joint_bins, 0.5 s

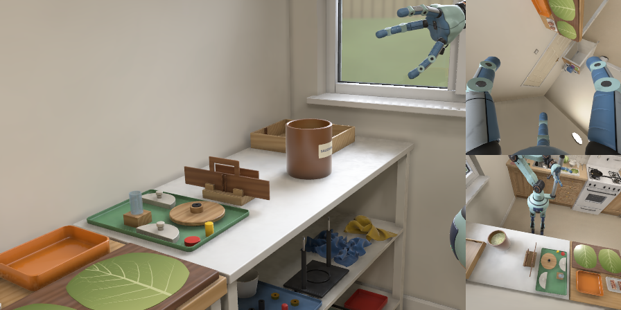R joints -66 -53 140 -59 34 -38, 233 203 546, 76 58 -29, -63 77 -12, 142, tips 0 -82 147, 71 41 147, -71 41 147. Torso joints 319. Base. Camera 18 1480 666, 43 -86 -29, -90 -44 -5

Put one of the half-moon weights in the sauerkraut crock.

130 128 128 130 127 126 255 128 128 128 128 128 128 128 128 128 128 168 156 121
